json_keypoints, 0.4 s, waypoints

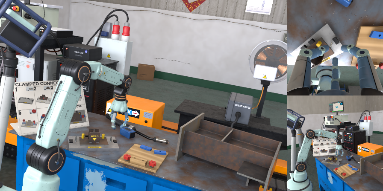R 442 -87 1015, 0 2 -100, -47 -88 -2, 38, tips 0 -27 147, 23 13 147, -23 14 147. Base. Camera -982 -718 1624, 91 32 -26, 36 -92 13
{"arm": {"points": [442.7, -89.6, 1135.2, 455.9, -61.3, 1015.8, 428.5, -112.1, 1014.6], "thumb": [0.0, -26.9, 146.8], "index": [23.4, 13.3, 147.0], "middle": [-23.1, 13.5, 146.7]}, "base": [0.0, 0.0, 0.000]}

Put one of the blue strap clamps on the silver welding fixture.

{"arm": {"points": [452.7, -161.7, 1135.4, 480.0, -142.5, 1015.6, 425.2, -178.0, 1015.2], "thumb": [0.0, -30.2, 146.8], "index": [26.6, 15.5, 147.0], "middle": [-27.1, 15.6, 146.8]}, "base": [-0.2, 0.1, 0.000]}
